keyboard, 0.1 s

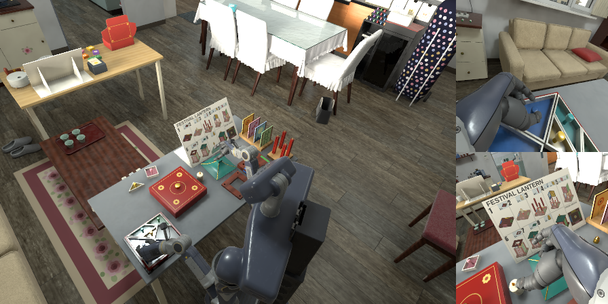R -7 1106 1038, -76 64 -1, -1 1 100, 53, tips 15 -1 124, 15 90 125, 6 44 75, -10 40 66, -21 39 60. L -332 1248 561, -50 66 56, 76 3 65, 13, tips 15 -27 124, 15 -67 126, 7 -44 74, -10 -40 66, -21 -39 59. Base. Camera 1315, 4 73 69, 100 -5 0

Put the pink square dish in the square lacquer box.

R> a21 r2 x17 thumb 0 4 0 index 0 -5 0 L> a7 r12 s11 i1 x1
